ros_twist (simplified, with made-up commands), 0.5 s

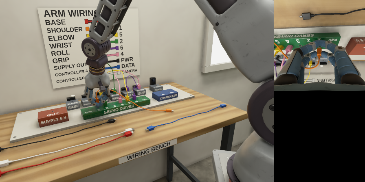R 829 -312 79, 21 -26 -94, 77 64 0, 0, tips 18 -4 145, 18 5 145, -18 12 145, -18 -13 145. Camera 481 345 376, 24 -91 -34, -97 -24 -4

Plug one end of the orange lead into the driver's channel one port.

twist: {linear: {x: 0.002, y: 0.001, z: -0.012}, angular: {x: -0.01, y: -0.01, z: 0.00}}
gripper: {position: 0.000}
thumb: {thumb_x: 0.000, thumb_y: 0.000, thumb_z: 0.000}
index: {index_x: 0.000, index_y: 0.000, index_z: 0.000}
middle: {middle_x: 0.000, middle_y: 0.000, middle_z: 0.000}
ring: {ring_x: 0.000, ring_y: 0.000, ring_z: 0.000}
